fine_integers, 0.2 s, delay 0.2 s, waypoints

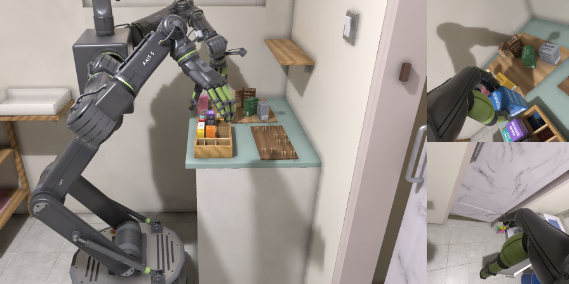R 319 -444 343, -1 -1 -100, 79 -62 0, 96, tips 15 -12 123, 21 106 124, 4 106 125, -13 107 122, -28 104 102. L 457 175 204, 0 3 -100, -29 -96 -2, 39, tips 16 -17 125, 21 -71 124, 3 -71 125, -10 -40 66, -22 -39 60. Base. Camera 187 -1338 708, 13 88 -45, 99 -15 0
31862,-44437,34277,28215,13758,-120,9600,1499,-1203,12307,2110,10564,12424,397,10633,12532,-1252,10669,12162,-2813,10437,10222,45743,17519,20405,-30829,4491,108,3934,1605,-1672,12524,2094,-7105,12448,347,-7108,12498,-994,-4010,6627,-2163,-3930,5993,0,0,0

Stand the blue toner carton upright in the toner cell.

31862,-44437,34277,28108,13902,-99,9600,1492,-1200,12307,2112,10562,12425,393,10631,12533,-1256,10666,12164,-2816,10434,10224,44516,13457,19605,-30979,3525,108,2427,1611,-2348,12459,2086,-6827,12431,360,-6766,12411,-999,-4017,6695,-2072,-3871,5977,-4,15,2
